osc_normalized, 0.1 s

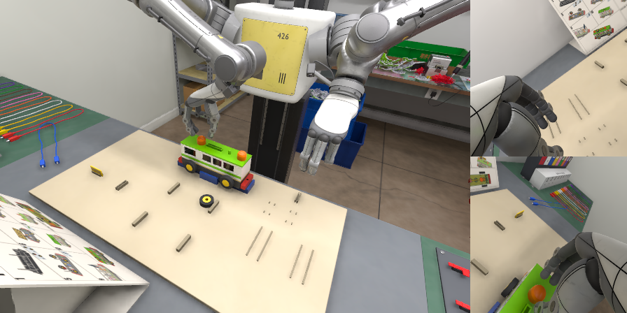R 449 -49 147, -1 1 -100, 13 -99 -1, 32, tips 15 26 134, 26 75 136, 7 74 135, -11 43 71. L 473 258 184, 0 -1 -100, -100 0 0, 33, tips 14 -26 134, 26 -75 135, 7 -75 135, -11 -44 71. Base. Camera 943 293 505, -73 -35 -59, -47 88 6

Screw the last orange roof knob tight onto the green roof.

[0.003, 0.000, -0.001, 0.003, 0.000, 0.322, 0.38, 0.000, 0.000, 0.000, 0.000, 0.000, 0.000, 0.000, 0.000, 0.000, 0.000, 0.000, 0.000, 0.000, 0.000, 0.000, 0.000, 0.000, 0.000, 0.37, 0.000, 0.000, 0.000, 0.000, 0.000, 0.000, 0.000, 0.000, 0.000, 0.000, 0.000, 0.000, 0.000, 0.000, 0.000]
